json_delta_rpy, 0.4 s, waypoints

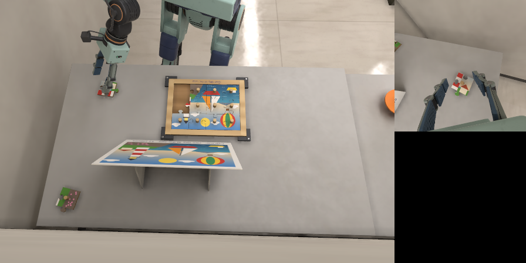R 441 -181 70, 43 -33 -84, -61 -79 0, 72. Base. Camera 775 331 895, -32 -15 -94, -39 92 -1

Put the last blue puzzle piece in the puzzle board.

{"arm": {"position": {"x": 0.4, "y": 0.7, "z": -33.5}, "rotation": {"roll": -0.1, "pitch": -0.2, "yaw": -0.1}, "grip": 0.17}, "base": {"forward": 0.0, "left": 0.2, "turn_left": 0.0}}
